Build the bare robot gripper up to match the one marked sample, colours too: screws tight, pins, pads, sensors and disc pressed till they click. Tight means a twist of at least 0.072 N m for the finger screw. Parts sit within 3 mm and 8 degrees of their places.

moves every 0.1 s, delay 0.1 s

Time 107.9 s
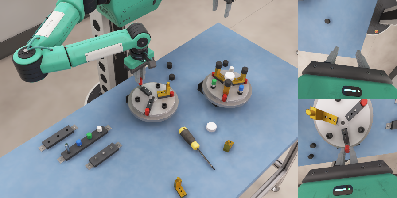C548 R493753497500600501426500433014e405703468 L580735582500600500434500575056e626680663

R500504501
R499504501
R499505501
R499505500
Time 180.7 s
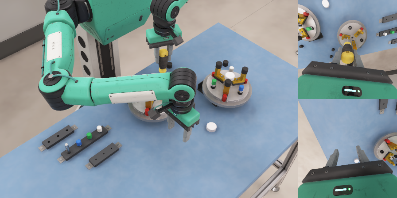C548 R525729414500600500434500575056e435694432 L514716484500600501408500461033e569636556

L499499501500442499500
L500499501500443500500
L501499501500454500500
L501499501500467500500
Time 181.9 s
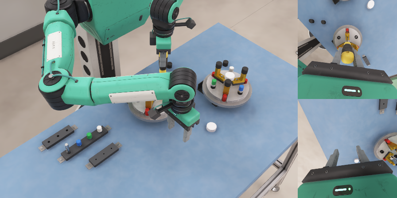C548 R525729415501600500434500575056e436694432 L514718484500600501499501400033e555624558

L500504502500541500500e519517494
L501504502500552501500e524522493
L501504502500558501500
L501504502500559501500
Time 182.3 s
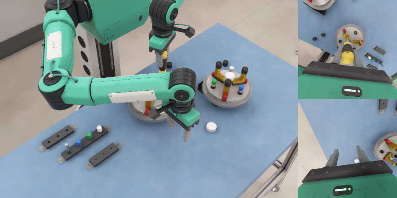C548 R525729415501600500434500575056e436694432 L513718484501600501445501417033e562630556

L501504502500559501500
L501504502500559501500
L501504502499559501500e517525493
L501504502500559501500
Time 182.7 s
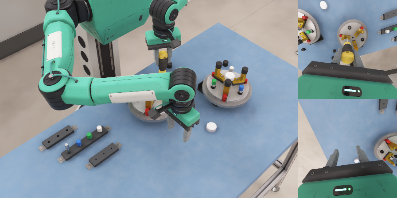C548 R525729415501600500434500575056e436694432 L514718484501600501400501490033e572640553

L501504501500559501500
L501504501500558501500
L501504501500558501500e512524494
L500504502499559501500e511524494
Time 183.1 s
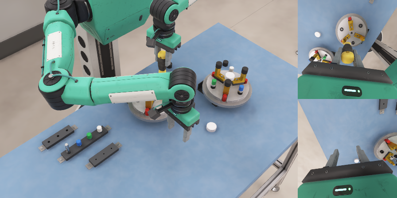C548 R525729415501600500434500575056e436694432 L514718484500600501429500570033e577650551

L500504502499559501500e510524494
L500504501500559501500e508523494
L500504501500559501500e507523493
L500504501500559501500e506523493
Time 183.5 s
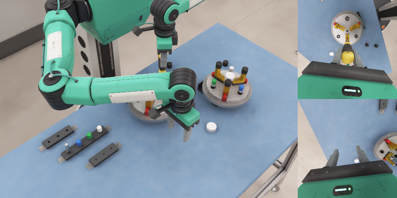C548 R525729415501600500434500575056e436695432 L514718484500600501509499600033e581658549

L500504501500559501500e506522494
L500504501500559501500e505522494
L499504501500558501500e504521494
L499504501500557500500e503519495
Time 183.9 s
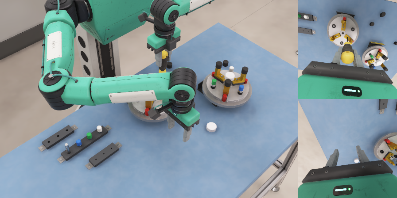C548 R525729415501600500434500575056e436694432 L514718484500600501588500547033e583667546

L499504502500547500500e502515496
L500503502500532501500
L500497502500506501500
L500491502500481500500
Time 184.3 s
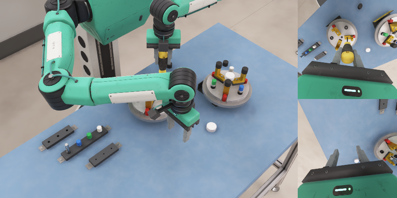C548 R525729415501600500434500575056e436694432 L514718484500600501600500491033e583670545

L500491502500461500500
L500495502500448500500e498486504
L500498502500443500500e498484505
L501498502500442500500
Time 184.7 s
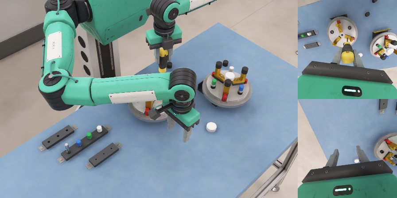C548 R525728415501600500434500575056e435694431 L514715484500600501585499552033e582664547

L501499502500441500500
L500499502500441500500e496483506
L500499502500442500500
L499498502499442500500
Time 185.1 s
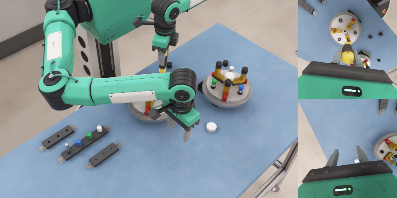C548 R525729414500600500434500575056e435694431 L514715484500600501513499599033e580656549

L499499502499442500500e492481506
L500499502500441500500
L500498502500441500500
L500498502500442500500e488479505
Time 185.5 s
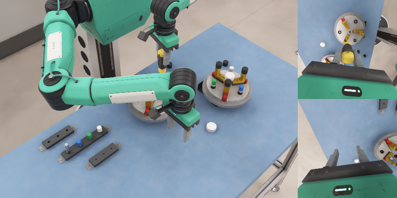C548 R525729415500600500434500575056e435695432 L514716484500600501440499580033e578650552

L500499502500442500500
L500499502500442499500
L500499502500442499500e483478505
L499499501500441500500
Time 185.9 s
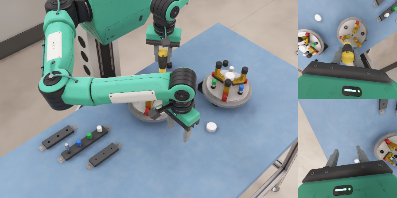C548 R525729415500600500434500575056e436694432 L514716484500600501400500494033e570637555

L499499501500441500500
L500500501500442500500e478479504
L500500501500442500500
L500499502500444500500
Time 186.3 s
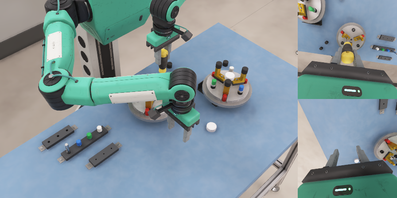C548 R525729415500600500434500575056e436694432 L514716484500600501433501425033e563630557

L500499502500454500500
L500499501500466500500
L500499501500482499500
hold
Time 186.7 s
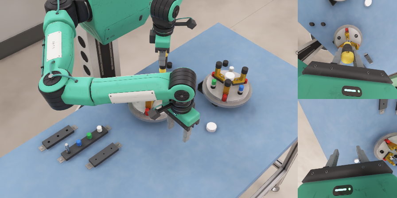C548 R525729415500600500434500575056e436694432 L514716484500600501500501400033e553622559

L500499502500499500500
hold
hold
L501505502500502500500
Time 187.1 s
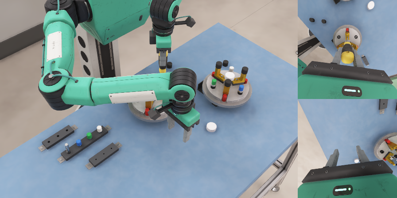C548 R525729415500600500434500575056e436694432 L514716484500600501503501400033e553622559

L501510501500506500500
L501507501500516500500
L500504502500527500500
L501504502500541501500
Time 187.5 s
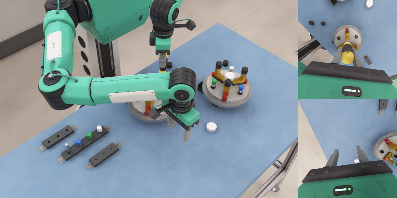C548 R525728415501600500434500575056e436694432 L514718484501600501485501401033e556625558

R501499501 L501504502500552501500e524522493
L501504502500557501500
L500504502499559500500
L501504502499559500500
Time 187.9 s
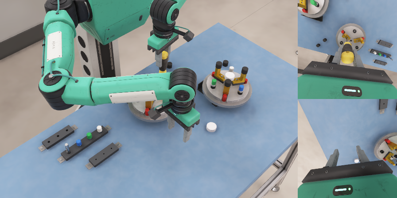C548 R525729415501600500434500575056e436694432 L514718484501600501420501440033e566634555

L501504502500558501500
L501504501500558501500e519526492
L501504501500559501500e516525493
L500504502500559500500e515526493
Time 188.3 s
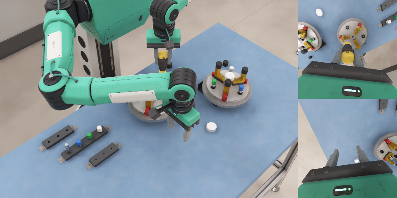C548 R525728415501600500434500575056e436694432 L514718484500600501403500522033e574644553

L500504502499559500500e514526493
L501504501500558501500e513525493
L501504501500559501500e512525493
L501504501500559501500e511525494
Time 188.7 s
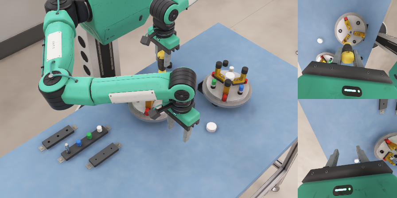C548 R525728415501600500434500575056e436694432 L514718484500600501455499589033e579653550

L501504501500559501500e509524494
L500504501500559501500e508523494
L500504501500558500500
L500504501499558500500
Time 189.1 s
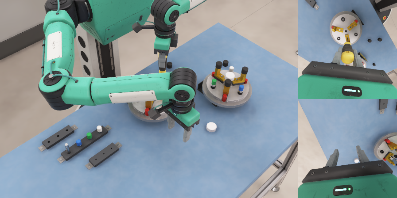C548 R525728415501600500434500575056e436694432 L514718484500600501541499591033e582661548

L500504501500559501500
L500504501500559501500e504519495
L500504501500557500500e503515496
L500504501500547500500
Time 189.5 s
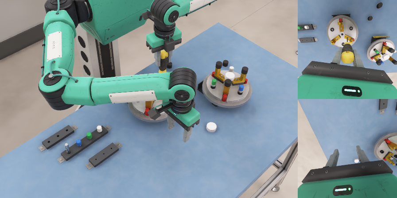C548 R525729415501600500434500575056e436694432 L514718484500600501596500528033e583668546

L500503501500532500500
L500497501500506500500
L500491502500481500500
L500490502499460500500
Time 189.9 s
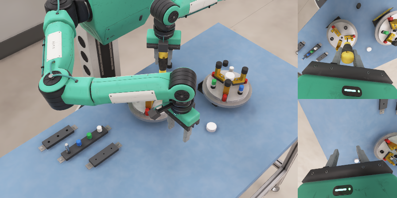C548 R525729414500600500434500575056e436694432 L514718484500600502600500494033e583670545

L500495502499448500500e498485505
L500498503500443500500e497482506
L500499502500442500500
L500499502500442500500
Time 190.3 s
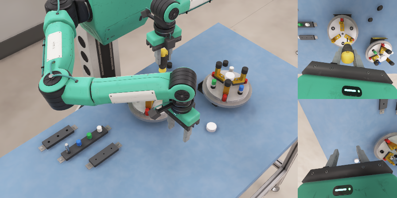C548 R525728415501600500434500575056e436694432 L514716484500600501579500561033e582663547

L500499502500441500500
L500498502500441500500e495482506
L500498502500442500500
L500499502500442500500
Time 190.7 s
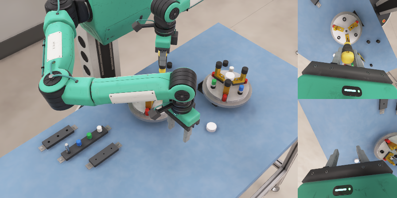C548 R525728414500600500434500575056e436694432 L514715484500600501492499600033e579653550

L500499502500441499500e491480506
L500499502500442499500
L499498502499442500500e488478506
L500499502499442500500
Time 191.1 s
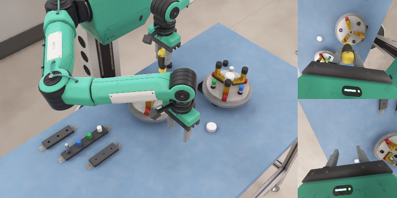C548 R525729414500600500434500575056e436694432 L514716484500600501418499557033e575644553

L500498502500441500500
L500499501500441500500e482479505
L500499501500441500500
L499499501500442500500
